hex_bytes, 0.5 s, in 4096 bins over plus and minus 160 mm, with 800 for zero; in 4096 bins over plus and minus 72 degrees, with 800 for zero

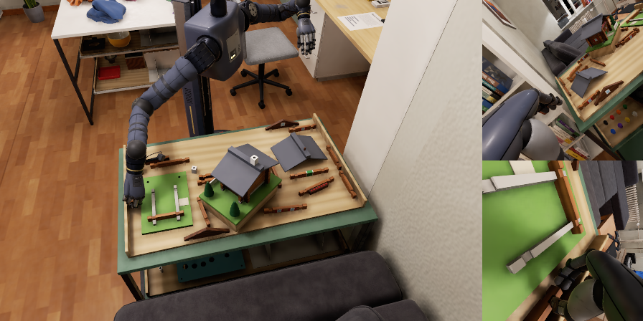R -433 1105 793, -50 87 3, 37 24 -90, 18, tips 14 30 124, 24 63 125, 7 62 126, -10 40 66, -21 39 60. L 287 869 1514, 2 97 -26, -8 26 96, 96, tips 15 12 123, 21 -106 124, 4 -106 125, -13 -107 122, -28 -104 102. Base. Camera 1144, 0 74 67, 100 1 0

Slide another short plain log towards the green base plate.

7D787C7E8800800800EC980483B7F17F37EB7F47F37DD7E78017FF7E680A7FB7D8800800800800800800000800800800800800800800800800800800800800800800800800800
